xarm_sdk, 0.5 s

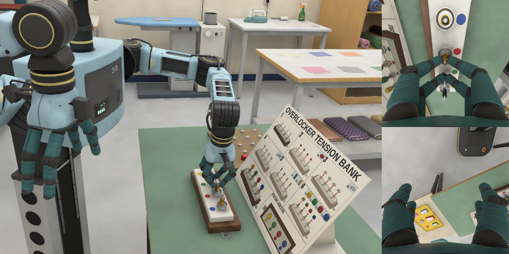R 260 -398 348, 0 0 -100, 0 100 0, 112, tips 19 -66 131, 19 66 131, -19 66 131, -19 -66 131. L 438 26 89, -5 10 -99, -89 -45 0, 8, tips 18 11 131, 19 -13 131, -19 -8 130, -19 7 129. Base. Camera 578 -807 660, -23 87 -44, 96 28 5
right.set_servo_cartesian([259.8, -398.0, 348.1, 179.9, -0.1, -179.9])
right.set_gripper_position(850)
right.move_thumb(18.6, -65.8, 131.2)
right.move_index(18.6, 65.7, 131.2)
right.move_middle(-18.6, 65.7, 131.2)
right.move_ring(-18.6, -65.7, 131.2)
left.set_servo_cartesian([438.3, 26.0, 88.7, -180.0, 6.7, -63.0])
left.set_gripper_position(62)
left.move_thumb(18.4, 11.3, 130.9)
left.move_index(18.6, -13.1, 130.9)
left.move_middle(-18.6, -8.0, 129.6)
left.move_ring(-18.6, 7.1, 129.4)
base.move(0.0, 0.0, 0.0)

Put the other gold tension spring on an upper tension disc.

right.set_servo_cartesian([259.6, -398.0, 348.1, 179.9, 0.0, -179.9])
left.set_servo_cartesian([438.4, 26.0, 83.2, -179.9, 6.6, -63.0])
left.set_gripper_position(135)
left.move_thumb(18.4, 17.0, 130.4)
left.move_index(18.6, -18.9, 130.3)
left.move_middle(-18.6, -14.1, 129.7)
left.move_ring(-18.6, 13.2, 129.4)
base.move(-0.1, 0.0, 0.0)
